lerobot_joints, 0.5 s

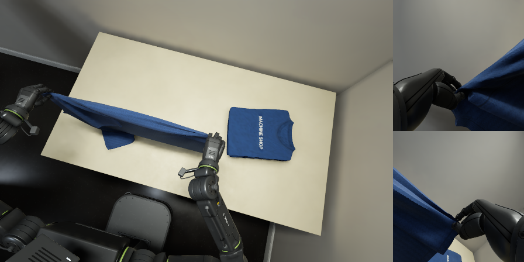R joints 130 74 -102 114 65 -59 48, 551 -324 401, 51 0 -86, 86 0 51, 0, tips 17 40 101, 18 54 107, 1 47 105, -11 40 102, -23 42 92. L joints 132 71 -104 115 64 -60 52, 553 300 401, 51 0 -86, -86 0 -51, 0, tips 15 -39 101, 19 -53 106, 2 -49 105, -11 -47 103, -24 -45 92. Torso joints 665. Base. Camera 362 -300 1156, 26 4 -96, 26 -96 3
{"right_j1.pos": 130.3, "right_j2.pos": 74.2, "right_j3.pos": -101.5, "right_j4.pos": 113.9, "right_j5.pos": 64.8, "right_j6.pos": -59.5, "right_j7.pos": 47.6, "right_grip.pos": 0, "right_thumb_x.pos": 17.3, "right_thumb_y.pos": 39.9, "right_thumb_z.pos": 101.4, "right_index_x.pos": 18.1, "right_index_y.pos": 53.9, "right_index_z.pos": 107.1, "right_middle_x.pos": 0.7, "right_middle_y.pos": 46.7, "right_middle_z.pos": 104.9, "right_ring_x.pos": -10.5, "right_ring_y.pos": 40.2, "right_ring_z.pos": 102.0, "right_little_x.pos": -22.9, "right_little_y.pos": 42.3, "right_little_z.pos": 92.1, "left_j1.pos": 132.3, "left_j2.pos": 71.1, "left_j3.pos": -104.2, "left_j4.pos": 115.1, "left_j5.pos": 63.5, "left_j6.pos": -59.9, "left_j7.pos": 52.0, "left_grip.pos": 0, "left_thumb_x.pos": 15.2, "left_thumb_y.pos": -39.4, "left_thumb_z.pos": 101.0, "left_index_x.pos": 18.9, "left_index_y.pos": -52.6, "left_index_z.pos": 105.7, "left_middle_x.pos": 2.0, "left_middle_y.pos": -49.5, "left_middle_z.pos": 104.8, "left_ring_x.pos": -10.7, "left_ring_y.pos": -46.7, "left_ring_z.pos": 102.8, "left_little_x.pos": -23.5, "left_little_y.pos": -45.3, "left_little_z.pos": 91.9, "t1.pos": 665.3, "forward.pos": 0.0, "left.pos": 0.0, "turn_left.pos": 0.0}

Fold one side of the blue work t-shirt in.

{"right_j1.pos": 124.3, "right_j2.pos": 66.5, "right_j3.pos": -107.5, "right_j4.pos": 102.8, "right_j5.pos": 64.9, "right_j6.pos": -52.1, "right_j7.pos": 47.2, "right_grip.pos": 0, "right_thumb_x.pos": 20.2, "right_thumb_y.pos": 73.8, "right_thumb_z.pos": 74.8, "right_index_x.pos": 15.4, "right_index_y.pos": 21.9, "right_index_z.pos": 90.8, "right_middle_x.pos": 4.2, "right_middle_y.pos": 33.8, "right_middle_z.pos": 97.7, "right_ring_x.pos": -10.5, "right_ring_y.pos": 40.9, "right_ring_z.pos": 102.1, "right_little_x.pos": -22.7, "right_little_y.pos": 42.7, "right_little_z.pos": 92.1, "left_j1.pos": 126.3, "left_j2.pos": 63.4, "left_j3.pos": -110.3, "left_j4.pos": 104.0, "left_j5.pos": 63.7, "left_j6.pos": -52.6, "left_j7.pos": 51.6, "left_grip.pos": 0, "left_thumb_x.pos": 19.3, "left_thumb_y.pos": -71.4, "left_thumb_z.pos": 76.0, "left_index_x.pos": 15.7, "left_index_y.pos": -24.5, "left_index_z.pos": 91.5, "left_middle_x.pos": 3.7, "left_middle_y.pos": -37.3, "left_middle_z.pos": 98.3, "left_ring_x.pos": -10.1, "left_ring_y.pos": -45.0, "left_ring_z.pos": 102.0, "left_little_x.pos": -23.5, "left_little_y.pos": -45.3, "left_little_z.pos": 91.9, "t1.pos": 665.0, "forward.pos": 0.0, "left.pos": -0.2, "turn_left.pos": 0.0}
